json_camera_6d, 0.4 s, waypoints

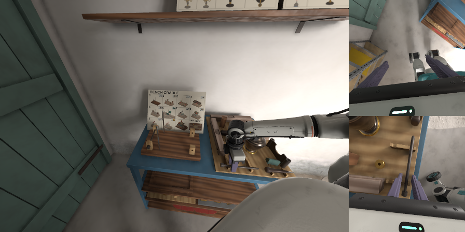R 304 263 612, 20 81 55, -11 57 -81, 31. L -318 219 129, 0 82 58, 84 -32 45, 128. Base. Head -33 35. Camera 601, 0 -82 -58
{"right": {"position": [0.304, 0.263, 0.612], "rotation": [0.973, -0.108, -0.203, -0.106, 0.573, -0.812], "gripper": 0.031}, "left": {"position": [-0.318, 0.219, 0.129], "rotation": [-0.546, -0.483, 0.684, 0.838, -0.315, 0.446], "gripper": 0.128}, "base": [0.000, 0.000, 0.000], "head": [-0.576, 0.615]}

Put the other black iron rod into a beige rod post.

{"right": {"position": [0.304, 0.263, 0.612], "rotation": [0.973, -0.108, -0.204, -0.106, 0.573, -0.812], "gripper": 0.000}, "left": {"position": [-0.318, 0.219, 0.129], "rotation": [-0.546, -0.483, 0.684, 0.838, -0.315, 0.446], "gripper": 0.128}, "base": [0.000, 0.000, 0.000], "head": [-0.576, 0.615]}
